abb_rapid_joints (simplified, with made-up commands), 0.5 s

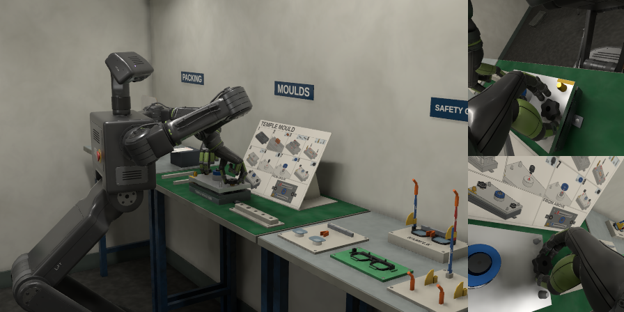R joints 116 15 -114 120 74 -85 127, 414 -42 80, 0 -1 -100, 93 -38 0, 30, tips 13 23 124, 24 69 125, 6 68 124, -10 43 56, -22 42 51. L joints 91 51 -89 102 127 -81 -73, 385 158 87, -1 0 -100, 54 84 0, 47, tips 14 -16 124, 24 -78 126, 6 -77 126, -10 -40 66, -22 -39 60. Torso joints 310. Base. Camera -385 -1927 600, 38 90 -20, 92 -39 -1
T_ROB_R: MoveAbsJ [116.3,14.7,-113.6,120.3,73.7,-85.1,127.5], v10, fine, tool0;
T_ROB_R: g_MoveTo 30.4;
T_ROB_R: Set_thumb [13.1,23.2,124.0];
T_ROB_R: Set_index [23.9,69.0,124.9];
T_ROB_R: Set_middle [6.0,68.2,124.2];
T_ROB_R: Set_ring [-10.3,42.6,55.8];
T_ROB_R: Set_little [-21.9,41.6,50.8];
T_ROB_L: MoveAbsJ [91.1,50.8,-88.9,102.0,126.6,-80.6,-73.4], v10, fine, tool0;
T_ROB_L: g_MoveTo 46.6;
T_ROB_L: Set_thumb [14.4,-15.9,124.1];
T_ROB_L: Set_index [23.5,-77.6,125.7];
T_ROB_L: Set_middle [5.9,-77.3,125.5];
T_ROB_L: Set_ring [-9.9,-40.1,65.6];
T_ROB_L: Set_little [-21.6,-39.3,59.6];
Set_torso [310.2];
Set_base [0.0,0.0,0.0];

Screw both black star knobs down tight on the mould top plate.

T_ROB_R: MoveAbsJ [115.8,10.5,-113.2,115.6,80.1,-90.6,137.6], v40, fine, tool0;
T_ROB_R: g_MoveTo 15.5;
T_ROB_R: Set_thumb [25.1,54.2,113.0];
T_ROB_R: Set_index [20.9,55.0,120.9];
T_ROB_R: Set_middle [5.9,58.1,120.5];
T_ROB_R: Set_ring [-10.6,43.0,55.6];
T_ROB_R: Set_little [-21.2,40.7,51.3];
T_ROB_L: MoveAbsJ [91.1,50.8,-88.9,102.1,126.6,-80.6,-73.4], v10, fine, tool0;
T_ROB_L: g_MoveTo 46.7;
T_ROB_L: Set_thumb [14.6,-15.9,124.1];
T_ROB_L: Set_index [23.5,-77.5,125.7];
T_ROB_L: Set_middle [5.9,-77.7,125.5];
T_ROB_L: Set_ring [-10.0,-40.4,65.8];
T_ROB_L: Set_little [-21.1,-38.6,59.0];
